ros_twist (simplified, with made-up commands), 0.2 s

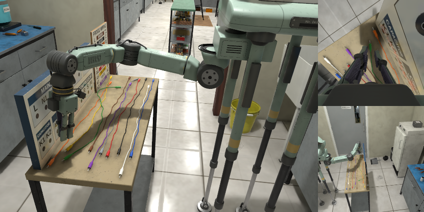R 737 343 890, 7 12 -99, 86 -50 0, 18. Base. Camera 364 1019 1410, 6 -87 -49, -99 -10 4

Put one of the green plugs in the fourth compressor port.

twist: {linear: {x: -0.001, y: -0.002, z: -0.002}, angular: {x: 0.01, y: 0.02, z: 0.00}}
gripper: {position: 0.018}
cmd_vel: {linear: {x: 0.000, y: 0.000}, angular: {z: 0.00}}
